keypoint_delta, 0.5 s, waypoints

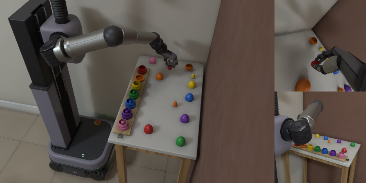R 182 904 1132, 1 100 0, 99 -1 -10, 8, tips 13 29 104, 20 49 106, 5 50 105, -8 34 53. Base. Camera 1796, 0 70 72, 100 0 0

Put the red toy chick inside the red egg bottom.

R363494516515500494498499502t502510497i499494498m500495498r500500497 B500500500
